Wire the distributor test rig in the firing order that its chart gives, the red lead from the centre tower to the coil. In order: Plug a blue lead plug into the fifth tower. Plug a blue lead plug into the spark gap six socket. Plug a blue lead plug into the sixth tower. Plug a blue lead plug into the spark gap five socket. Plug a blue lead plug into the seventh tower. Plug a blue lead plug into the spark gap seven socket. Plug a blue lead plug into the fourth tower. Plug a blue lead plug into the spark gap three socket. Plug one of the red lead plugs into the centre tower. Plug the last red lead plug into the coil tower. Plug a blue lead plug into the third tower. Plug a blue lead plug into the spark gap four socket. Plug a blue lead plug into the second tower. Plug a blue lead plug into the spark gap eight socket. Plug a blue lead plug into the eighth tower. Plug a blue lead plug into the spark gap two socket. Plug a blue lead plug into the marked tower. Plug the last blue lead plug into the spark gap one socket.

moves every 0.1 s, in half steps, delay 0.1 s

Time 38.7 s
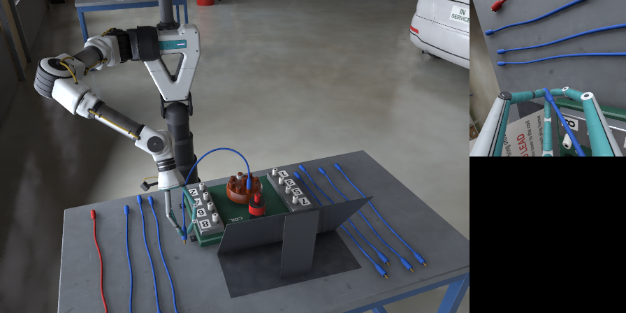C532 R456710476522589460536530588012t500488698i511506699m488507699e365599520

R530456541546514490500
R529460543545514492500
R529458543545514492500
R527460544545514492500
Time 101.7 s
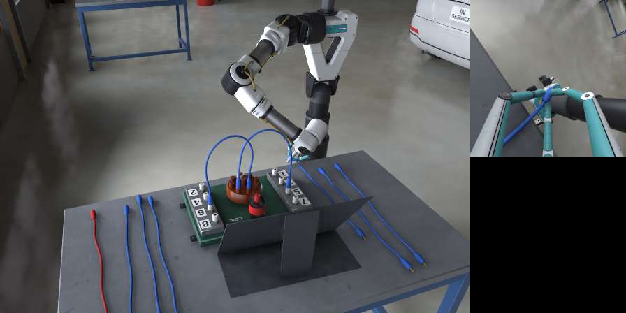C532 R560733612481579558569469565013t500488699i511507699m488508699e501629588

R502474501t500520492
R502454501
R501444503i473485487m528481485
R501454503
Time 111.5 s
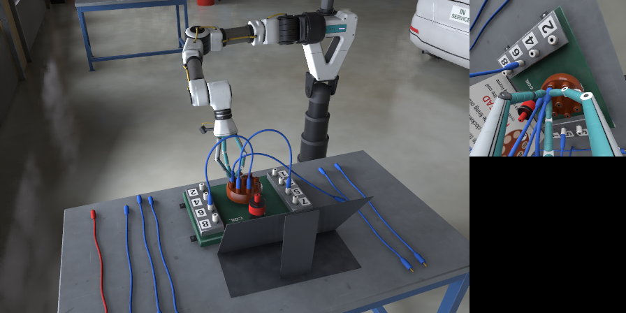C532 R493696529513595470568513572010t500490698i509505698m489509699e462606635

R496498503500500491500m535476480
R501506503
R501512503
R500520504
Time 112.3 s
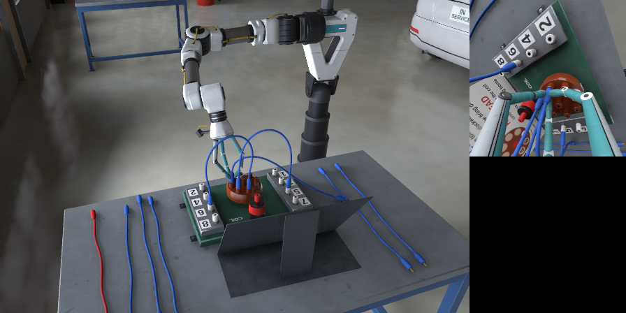C532 R492697530519594470569509572010t500490697i508504697m489509699e462607636

hold
R501512503
R501504503
R502498501
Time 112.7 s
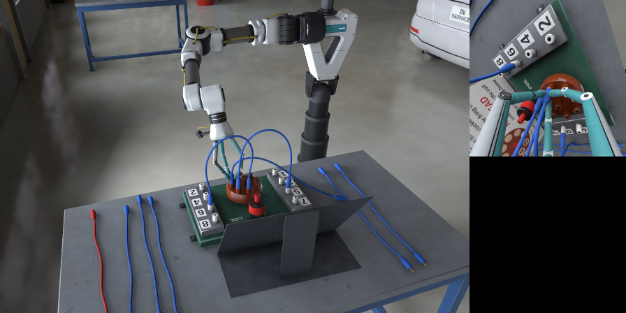C532 R492698530519594470569509572010t500490697i508504697m488508699e462607636

R502492501
hold
R504492502
Rt500519493i475486488m527481486
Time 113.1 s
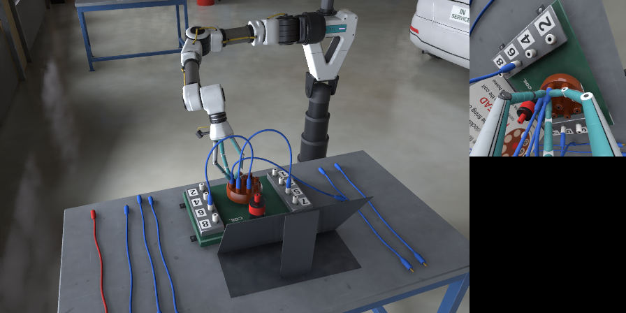C532 R492698529519594471569508572010t500490697i509505697m489509699e462607636

Rt500518493i477487489m525483487
Rt500520493i475486488m527482487
Rt500523491i472484485m530479484
Rt500512496i485492494m516489493
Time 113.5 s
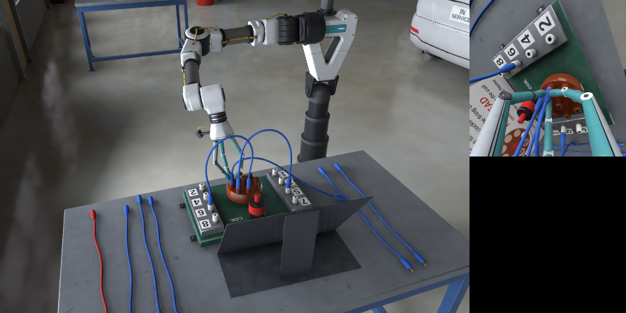C532 R492698529519594471569508572011t500490698i509505698m489509699e462607636

R503496504t500500499i499500500m500500501
Rt500499500i501501500m499500500
Rt500499500i501501500m499500500
R500494509t500499500i501501500m499500499
R498486517t500498500i502501500m498501500
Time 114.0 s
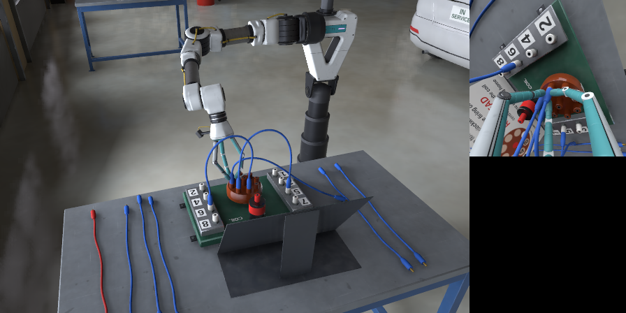C532 R492698529519594471569509572015t500488698i511506698m487510700e462607636

R494474533500498500500t500497499m497501499
R493464553499496502500t500498500m498501499
R504462565497488501500t500495500i504503500m496502499
R528468571496474503500t500492501i508505500m494502500
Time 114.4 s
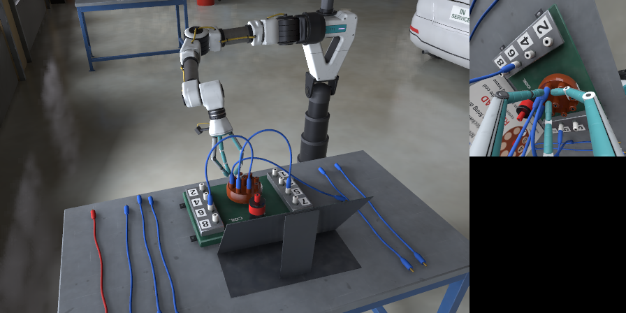C532 R491694535519594471568509573021t500484698i513507698m484512699e460608644

R561480569494456503500t500492501i508505501
R592494565490440506500t500495501
R615504561487428507500
R624508561483422507500e500510513
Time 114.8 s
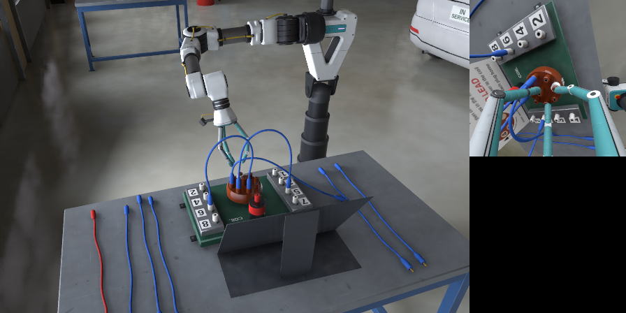C532 R499691544523593472552513584036t500476699i521512699m479513699e459609650

R627510558481420506500
R629512559480422503500m500499500
R629512559478422502500
R629512559476422503500
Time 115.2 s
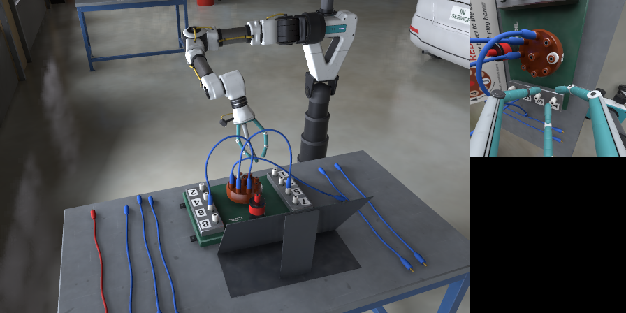C532 R522694555532591475505525597037t500475699i521512699m478513699e459610651

R630512553474422502500
R631512547474424502500
R634514533472424501500
R636516518468424501500
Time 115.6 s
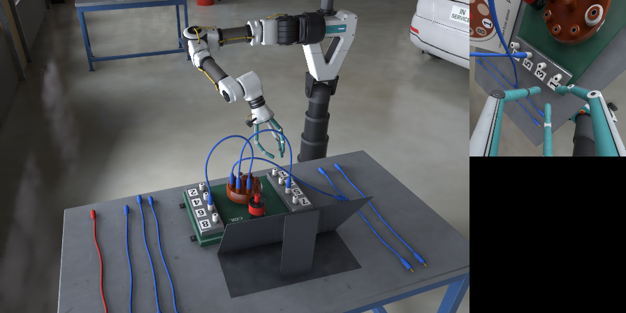C532 R541695563540589477468536588037t500475699i521512699m478512699e460609647

R633516496466424500500
R630518476464426499500
R625518453464428499500
R617520433462428498500
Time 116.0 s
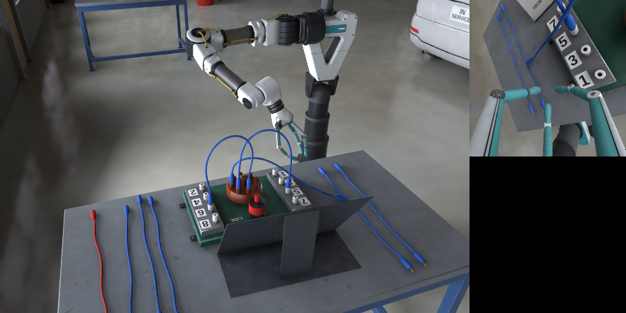C532 R563698563548585481436550558037t500475699i521512699m478512699e464607631

R608520417459430496500e567508382
R600518406457430495500
R592518399454432496500
R586518398454434496500
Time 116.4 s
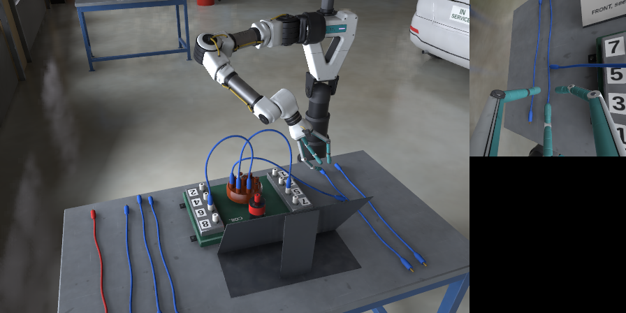C532 R582702551557581485421559517037t500475699i521512699m478512699e475608610

R569518408457442495500
R544518426464454495500
R511520449475468496500
R478518473
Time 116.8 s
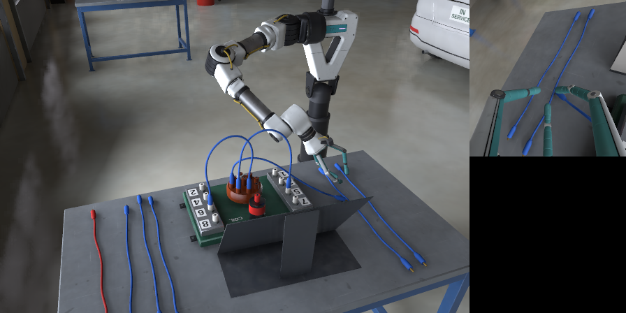C532 R594705535563577488423559476037t500475699i521512699m478512699e486615598

R465516488
R463512496496498500500
R475508500
hold
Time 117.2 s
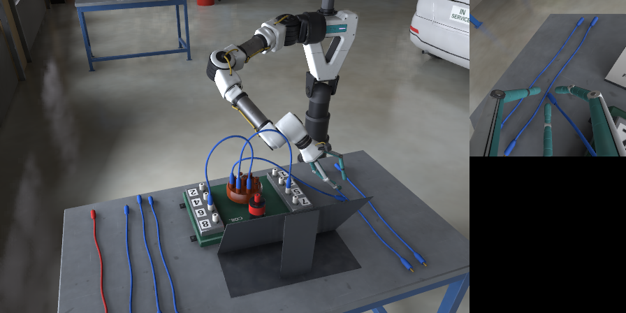C532 R590708531565575488426559466037t500475699i521512699m478512699e485620599

hold
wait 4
R501498503
hold
hold
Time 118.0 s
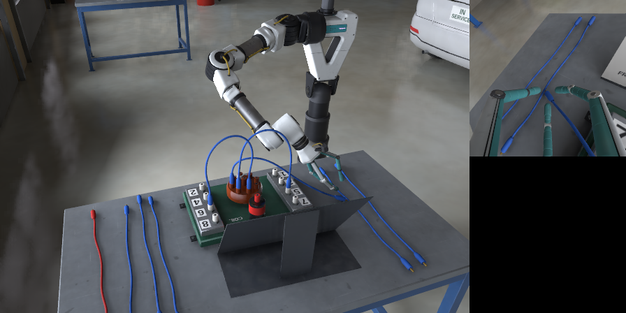C532 R588709531565575487426558466037t500475699i521512699m478512699e485620600

hold
R509506505
R517516507
R530532511
R538546513
R538556513
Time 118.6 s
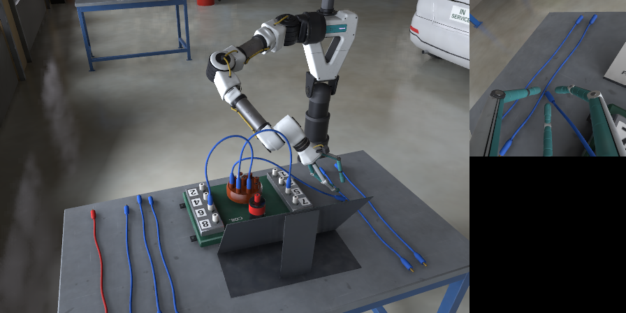C532 R590711531565575487426558466037t500475699i521512699m478512699e486621599

R532560512t500502500i498499500m502499500e524532485
R516554508i497498500m503498500
R502546505t500506499i491495498m509495498
R492532502t500501500i499499500m501500500
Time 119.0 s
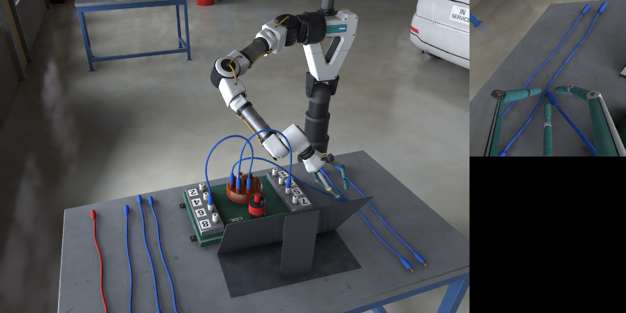C532 R595721533565575488426558466033t500477699i520511699m480511699e490626596

R492520502t500505499i494497499m506497499
R495512502t500509498i490494497m510495497
R501508503t500513497i485491495m515491495
R503504504
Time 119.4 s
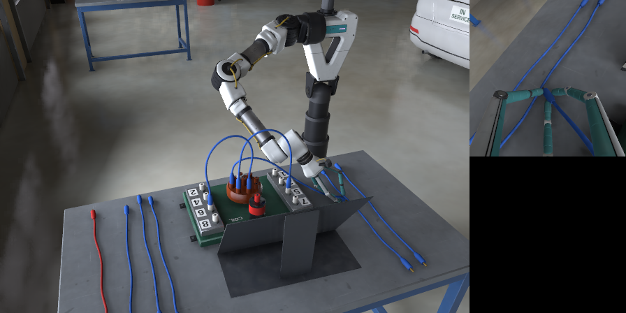C532 R594726533565575487426558466015t500486697i512505697m487506697e490629597

Rt500493503i505505503m495504503
Rt500491503i506506503m494505503
Rt500499501i497500500m502500500
Rt500510497i487493495m511494496
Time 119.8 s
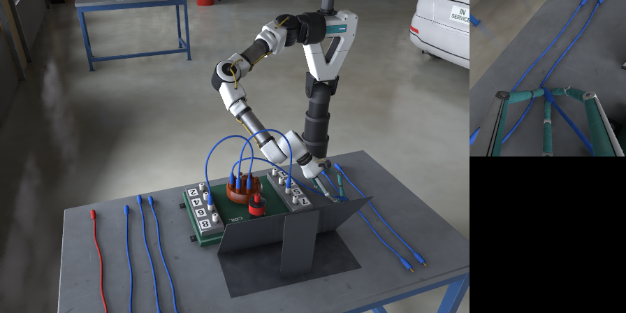C532 R594727533565575487426558466022t500482699i515509700m486507699e490629597

Rt500516495i481489493m517491494
Rt500510497i488493496m512494496
R501492503
R501480503i488493495
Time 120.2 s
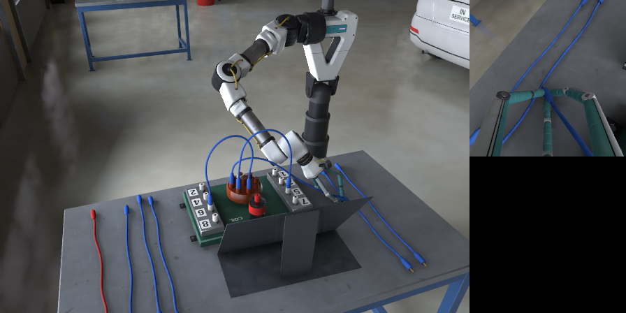C532 R594727533565575487426558466013t500486698i511506698m489505698e490629597

R501464503
R502446501t500509497i487492495m512494495
R501448503m513493495
R501462503t500510497
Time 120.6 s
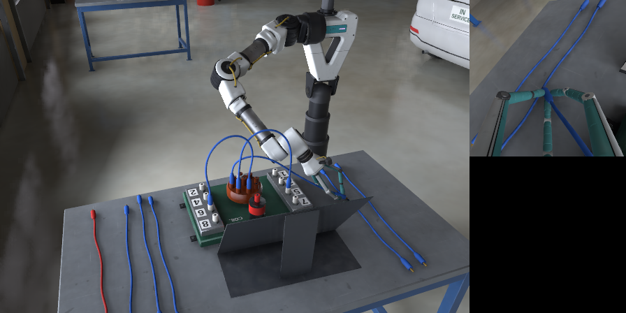C532 R594723533565575487426558466013t500486698i511507698m489506698e489627597

hold
Rm514493495
Ri486491494
hold
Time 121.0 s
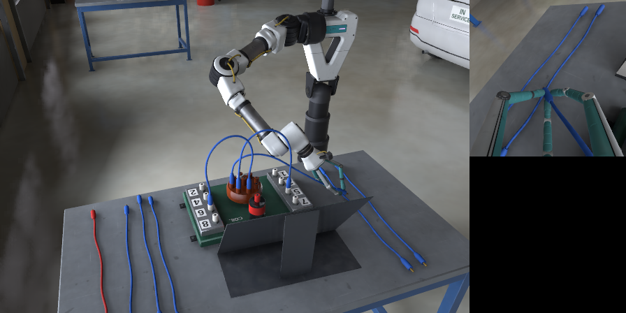C532 R594718533565575487426558466013t500486698i511507698m489506698e488624597

R503496504
R504488500502500505500
R505474498503502511500
R506454492507504522500
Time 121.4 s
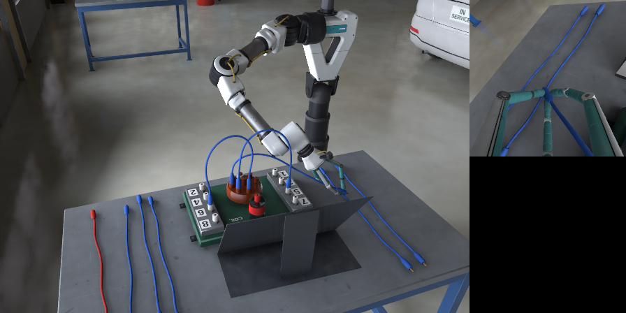C532 R594717533563576488425557467013t500486698i511506698m489506698e489623596

R502438488510506532500e532414456
R491430479511510540500e542400450
R477430474512510545500
R463436471511512547500
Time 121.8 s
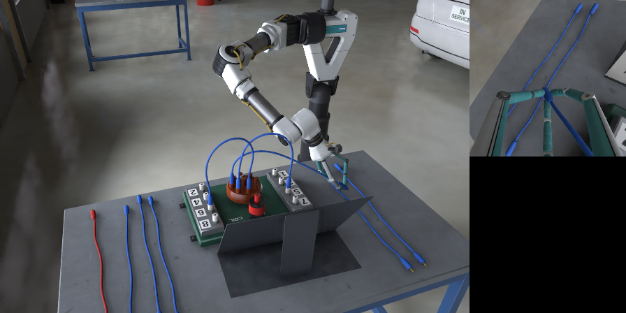C532 R593709531550586490416546472013t500486698i511506698m489505698e493612591

R452442470510512549500
R445450471510512549500
R443456472509512548500
R441460471509512548500
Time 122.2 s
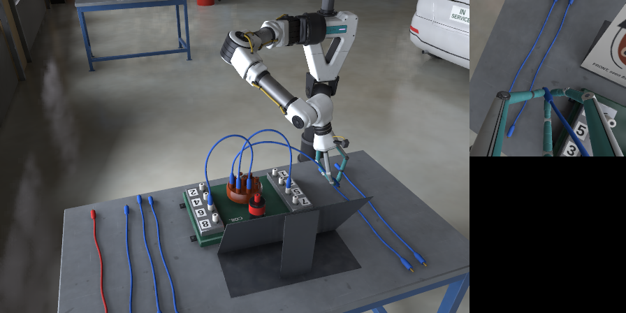C532 R582701525522597493404521481013t500486698i511506698m489505698e503596584

R439464470508512549500e556470471
R439466470508512549500
R439468470506512548500
R438470472504512548500e557492474
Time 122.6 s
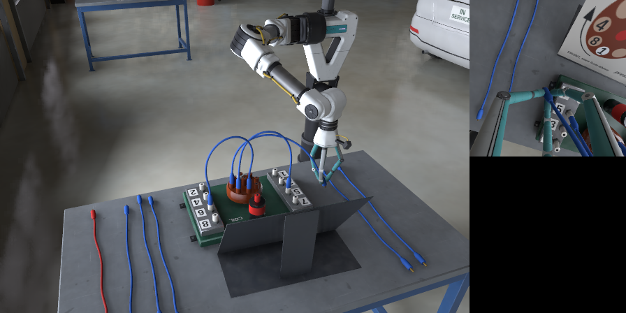C532 R571696521499600496401499487013t500486698i511506698m489505698e510592580

R438472472504512548500e559498475
R439478474502510547500e559504475
R442484476503510542500
R449498482502508535500
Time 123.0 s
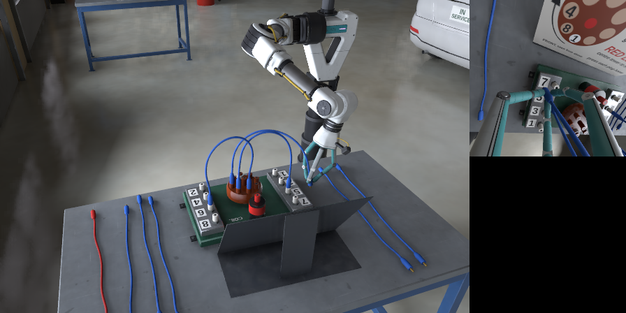C532 R559692516473596500404473493013t500486698i511506698m489505698e519590576

R456510488501506523500e522526489
R467520494501502514500e506536494
R478520499e496528498
R487514502498500504500e496520498
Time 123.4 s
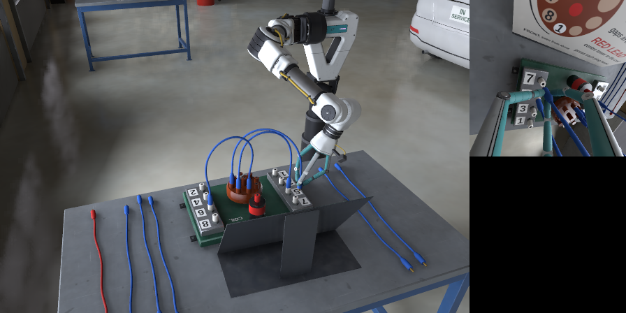C532 R551694514461592502408461495013t500486698i511506698m489505698e524592574

Re498508499
hold
R503498504500500500500
hold
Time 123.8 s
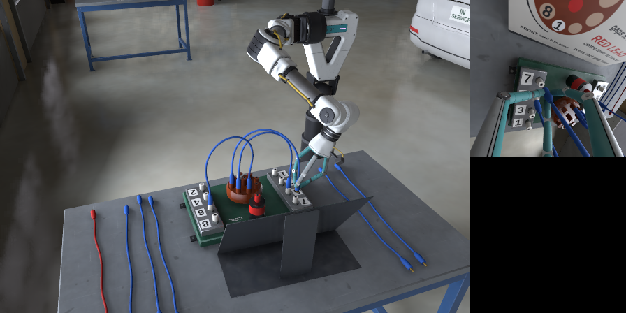C532 R550695513460592501408460496013t500486698i511506698m489505698e524594574

hold
R501502503499500497500
R501510503497500496500
R500518504498500495500
R500520504498500495500
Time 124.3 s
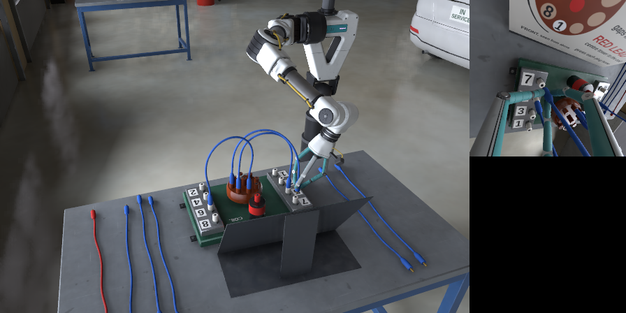C532 R550696513461592501408461496013t500486698i511506698m489505698e523594574

R497518505
R497514505
R496512507
R496510507
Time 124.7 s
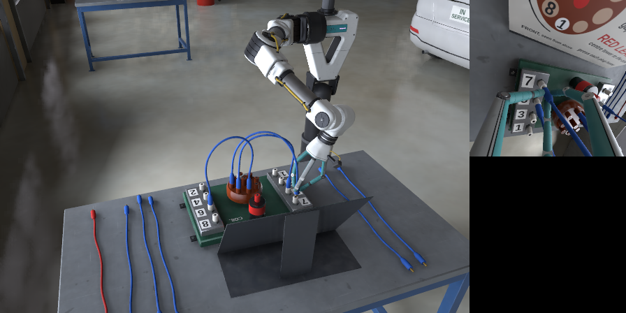C532 R550700514463593501407463496013t500486698i511506698m489505698e521596575

R496512507
R500510504t500512496i485491494
R501508503
hold
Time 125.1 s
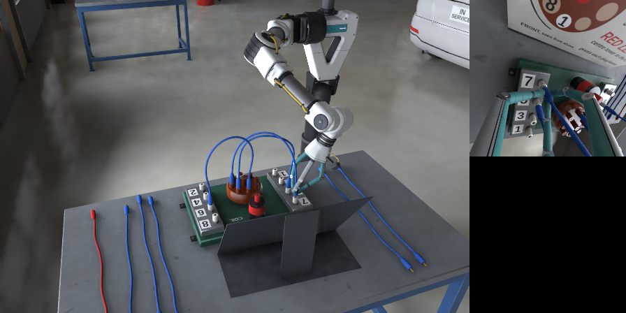C532 R549702514463593500407463496013t500487698i510507698m489506698e521597575

hold
R501502503
hold
hold
R504502502502500505500t500518493i476485489m524486489
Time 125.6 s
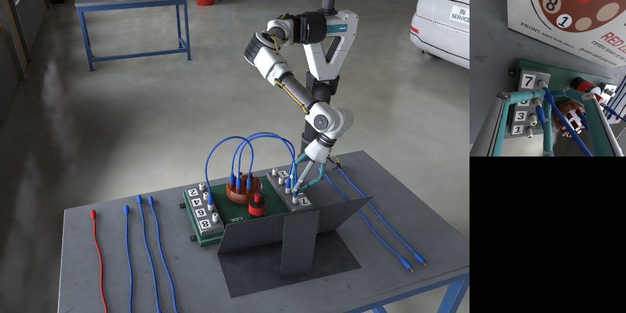C532 R549702514463593500407463496013t500487698i510507698m489506698e521597575

R506500501503500511500t500526489i467480483m533481483
R507500499503500511500t500526489i467479482m533481482
R504500500i467479482
R502506501
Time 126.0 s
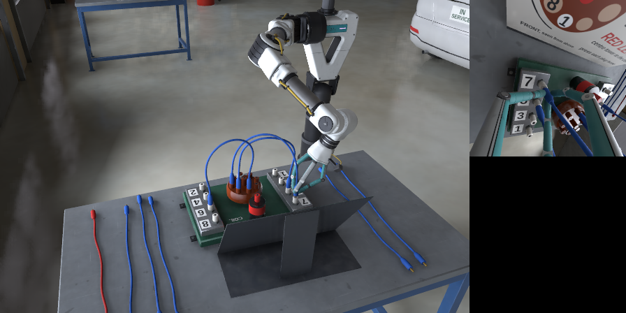C532 R550702514459591502409459496011t500488697i510507698m490506698e524598574

R501514503
R501522503
R503526504
R503526504
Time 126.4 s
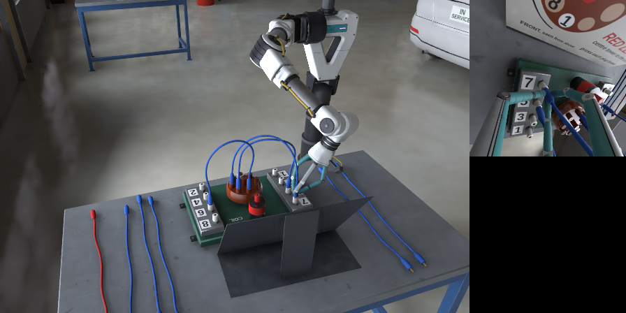C532 R550703514459591502409459496011t500490696i509509698m490507698e526599573

R501528503i467477482m534479482
R499526502
hold
R499512502
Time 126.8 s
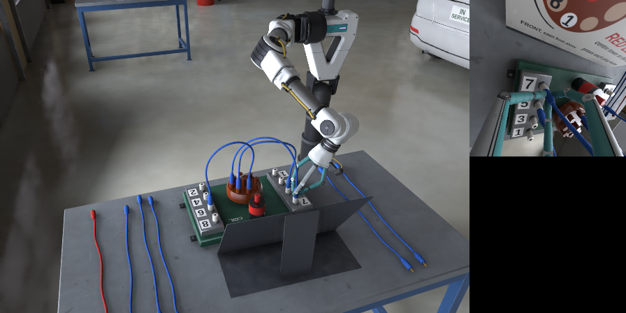C532 R550705514458591502409458496011t500491696i509510698m489508698e527600573

R499504502
R498498504
R498492504
R498492504i468477482m534480482
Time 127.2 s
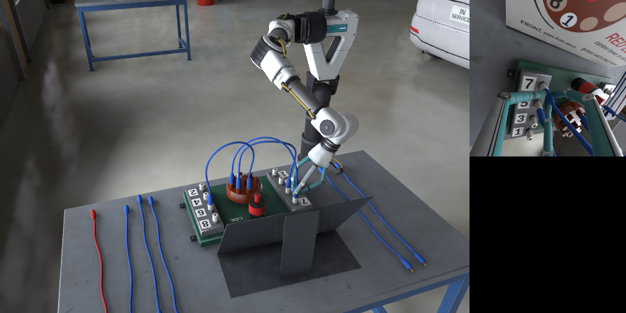C532 R550704514458591502409459495011t500490696i509509698m489507698e527600573

hold
hold
R501496503t500519493i475484488m526486488
Rt500507498i491495497m509495497
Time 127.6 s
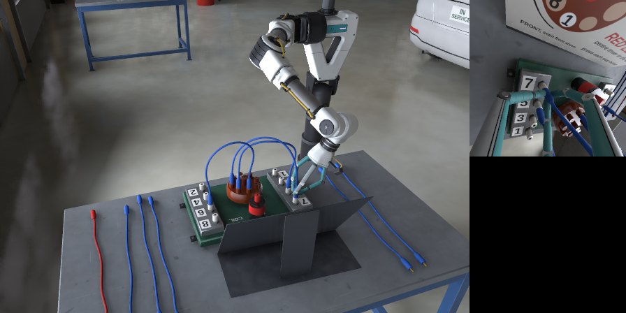C532 R550704514459591502409459495011t500489697i509508698m489506698e526599573

R501498503t500499500i501500500m499500500
R501496503i501501500m499501500
R510490503t500499500i501501500m499501500
R522482505i501501500m499501500
R544470507500502500500
R561462512500508500500t500502499i499499499m502499499
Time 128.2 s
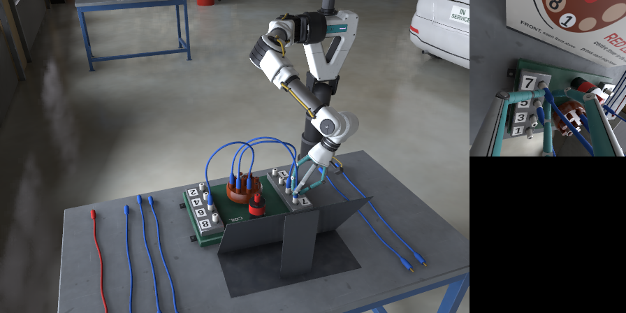C532 R550703514459591502409459496018t500487697i512510699m486508699e526599573

R569466523497522501500i497497498
R564480536496540500500t500499501i501499500m500500501
R553500553493560501500t500496502i503500501m498501501
R543516564492576502500t500495502i504500501m497502501e519518494
